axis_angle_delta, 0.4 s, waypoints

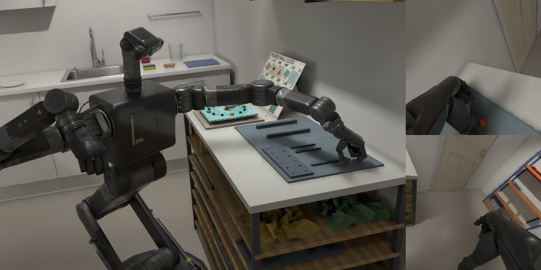R 340 -338 186, 0 1 -100, 100 0 0, 65, tips 15 -9 124, 15 99 126, 7 44 74, -10 40 66, -21 39 60. L 671 457 19, 1 0 -100, -87 -50 -1, 0, tips 18 -37 107, 19 -56 107, 6 -44 74, -10 -40 66, -21 -39 59. Base. Camera 1243 -765 645, -69 63 -36, 69 72 -7

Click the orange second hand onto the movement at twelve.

right position: -0.1 0.0 0.0; gripper: 6.5; thumb: 0.0 0.0 0.0; index: 0.0 0.4 -0.1; middle: 0.0 0.0 -0.1; ring: 0.0 0.0 -0.1; little: 0.0 0.0 0.0
left position: 0.0 0.0 0.2; thumb: 0.0 0.2 0.0; index: -0.1 -0.2 0.0; middle: 0.0 0.0 -0.1; ring: 0.0 0.0 0.0; little: 0.0 -0.1 -0.1
base: 0.0 0.0 0.0
